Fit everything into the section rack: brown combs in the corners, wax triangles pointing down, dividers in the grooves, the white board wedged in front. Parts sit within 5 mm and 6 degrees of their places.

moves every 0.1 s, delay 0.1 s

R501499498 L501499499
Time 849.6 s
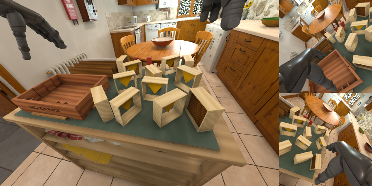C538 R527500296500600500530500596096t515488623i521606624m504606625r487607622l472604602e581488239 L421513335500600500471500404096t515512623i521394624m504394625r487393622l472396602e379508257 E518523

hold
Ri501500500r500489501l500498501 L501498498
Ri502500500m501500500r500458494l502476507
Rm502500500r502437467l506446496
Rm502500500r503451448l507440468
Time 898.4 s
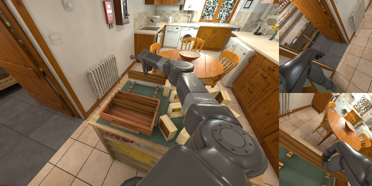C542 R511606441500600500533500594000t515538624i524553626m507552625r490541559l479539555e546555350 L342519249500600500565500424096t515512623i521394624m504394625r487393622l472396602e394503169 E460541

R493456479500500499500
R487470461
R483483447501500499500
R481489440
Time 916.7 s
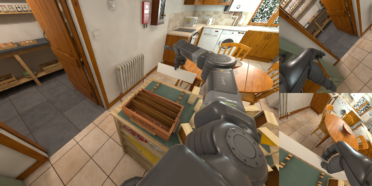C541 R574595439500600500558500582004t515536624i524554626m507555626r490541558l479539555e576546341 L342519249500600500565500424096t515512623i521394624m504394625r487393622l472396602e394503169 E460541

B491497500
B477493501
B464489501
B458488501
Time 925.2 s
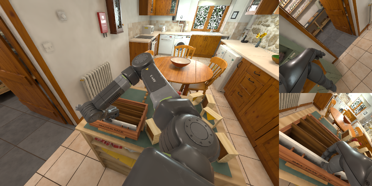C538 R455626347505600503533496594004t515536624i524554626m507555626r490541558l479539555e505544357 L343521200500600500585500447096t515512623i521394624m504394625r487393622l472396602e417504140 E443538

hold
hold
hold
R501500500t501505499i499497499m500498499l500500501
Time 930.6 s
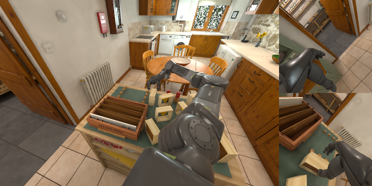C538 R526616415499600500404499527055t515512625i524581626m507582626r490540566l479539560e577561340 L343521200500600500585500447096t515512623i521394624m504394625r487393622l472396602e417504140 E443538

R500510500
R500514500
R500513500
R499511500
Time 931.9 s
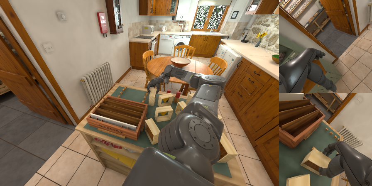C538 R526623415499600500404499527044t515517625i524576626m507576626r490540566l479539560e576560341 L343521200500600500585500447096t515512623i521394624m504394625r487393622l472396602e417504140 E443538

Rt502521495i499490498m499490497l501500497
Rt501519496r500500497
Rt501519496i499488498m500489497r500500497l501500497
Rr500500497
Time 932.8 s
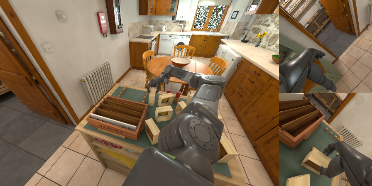C538 R526623415499600500404499527041t515520624i524575625m506575625r491540558l479539554e576560341 L343521200500600500585500447096t515512623i521394624m504394625r487393622l472396602e417504140 E443538

Rl501499502
hold
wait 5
R499489499
R497478499501501500500
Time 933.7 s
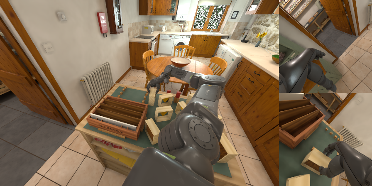C538 R526623415499600500404499527041t515520624i524575625m506575625r491540558l480537557e576560341 L343521200500600500585500447096t515512623i521394624m504394625r487393622l472396602e417504140 E443538

R489463497501506500500
R479455495500511500500
R463452493500519500500e503499498
R451457491500526500500e499499501
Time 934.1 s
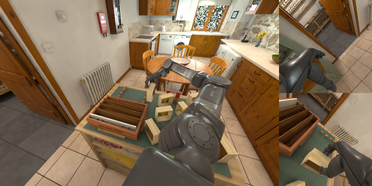C538 R519606414499600501408499540041t515520624i524575625m506575625r491540558l480537557e579560339 L343521200500600500585500447096t515512623i521394624m504394625r487393622l472396602e416504140 E443538

R442465490500531500500
R439472489500534500500
R437480489499535500500
R435484488500536500500
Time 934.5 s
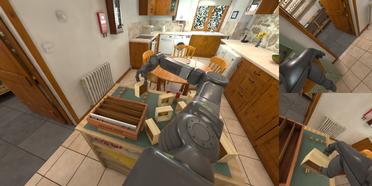C538 R499596410500600501430499572041t515520624i524575625m506575625r491540558l480537557e576558342 L343521200500600500585500447096t515512623i521394624m504394625r487393622l472396602e417504140 E443538

R436488489500536500500
R435491489501536500500
R436494489500536501500
R436497489500536501500e423482523
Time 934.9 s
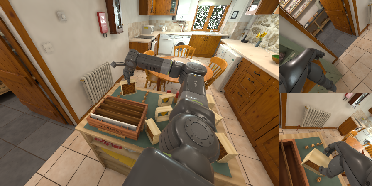C538 R473592405501600501472499596041t515520624i524575625m506575625r491540558l480537557e558552353 L343521200500600500585500447096t515512623i521394624m504394625r487393622l472396602e417504140 E443538

R439501489500535500500e417484516
R442505489501533500500e417489508
R454510490501526500500e433495501
R468512493501518500500
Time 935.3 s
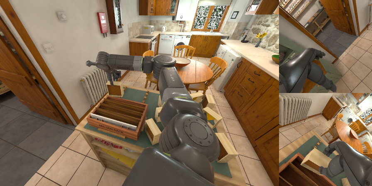C538 R447594400500600501522499598041t515520624i524575625m506575625r491540558l480537557e520546359 L343521200500600500585500447096t515512623i521394624m504394625r487393622l472396602e418504140 E443538

R486509497500509500500
hold
hold
hold
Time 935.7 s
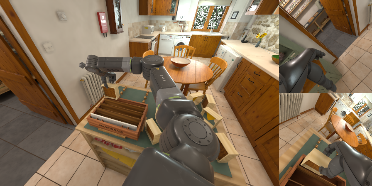C538 R444596400501600501530499595041t515520624i524575625m506575625r491540558l480537557e514546359 L344521200500600500585500447096t515512623i521394624m504394625r487393622l472396602e418504140 E443538

hold
hold
R500499499
hold
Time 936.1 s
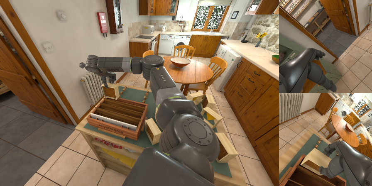C538 R444596400501600501530499595041t515520624i524575625m506575625r491540558l480537557e514546359 L343521200500600500585500447096t515512623i521394624m504394625r487393622l472396602e417504140 E443538

R502498500
R502498500500501500500
hold
hold
hold
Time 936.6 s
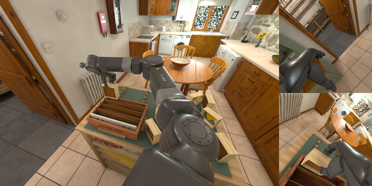C538 R444596400501600501531499595041t515520624i524575625m506575625r491540558l480537557e514546359 L343521200500600500585500447096t515512623i521394624m504394625r487393622l472396602e417504140 E443538

R501505500
R501512499
R501514498
R500512496
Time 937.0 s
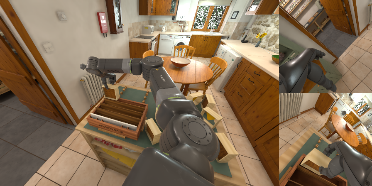C538 R444600400501600501530499595041t515520624i524575625m506575625r491540558l480537557e513548359 L343521200500600500585500447096t515512623i521394624m504394625r487393622l472396602e417504140 E443538

R500508497
R500508498
R501506499
R501505499
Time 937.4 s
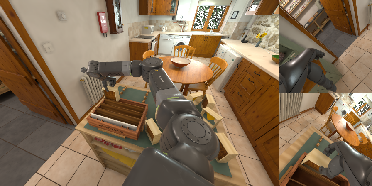C538 R443603399501600501530499595041t515520624i524575625m506575625r491540558l480537557e513549359 L343521200500600500585500447096t515512623i521394624m504394625r487393622l472396602e417504140 E443538

R501502499
hold
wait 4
R502499499
hold
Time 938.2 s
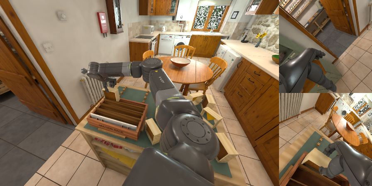C538 R443605399501600501530499595041t515520624i524575625m506575625r491540558l480537557e513549359 L343521200500600500585500447096t515512623i521394624m504394625r487393622l472396602e417504140 E443538

hold
hold
R500508500501499499500
R500517501
R499526501
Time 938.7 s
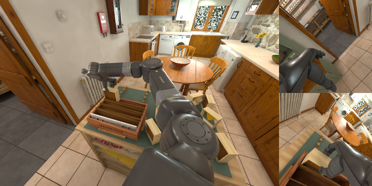C538 R443607399502600502530498595041t515520624i524575625m506575625r491540558l480537557e513551359 L343521200500600500585500447096t515512623i521394624m504394625r487393622l472396602e417504140 E443538

R499527501501500500500
R500525500
R500519500e497504499
R501513500
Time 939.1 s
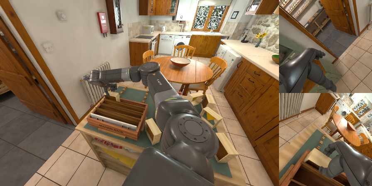C538 R443617399502600502530497595041t515520624i524575625m506575625r491540558l480537557e511555359 L343521200500600500585500447096t515512623i521394624m504394625r487393622l472396602e417504140 E443538

R501509500
hold
R501500500
hold
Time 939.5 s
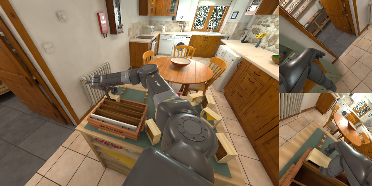C538 R443622400502600503530497595041t515520624i524575625m506575625r491540558l480537557e511556359 L343522200500600500585500447096t515512623i521394624m504394625r487393622l472396602e417504140 E443538

hold
R501499499t501510498i499494499m500495498l500499501
R501500499t500499500i500499500m500499500l500500501
Ri500501500m500501500l500501500
R501497500t500499500i500502500m500502500l500501499
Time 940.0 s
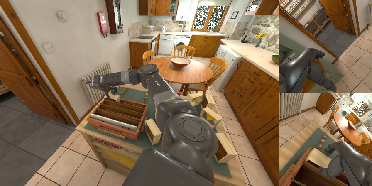C538 R443622400502600503530497595043t514517624i524575625m506576625r491540558l479536558e511556359 L343522200500600500585500447096t515512623i521394624m504394625r487393622l472396602e417504140 E443538

R501485500t500499500i500503500m500503500
R505473500500499500500t500498500i500503500m500503500l501500500
R523471500500496500500t500494500i500505500m500504500r500500503l500501501
R546477500500493500500i500503500r500500504
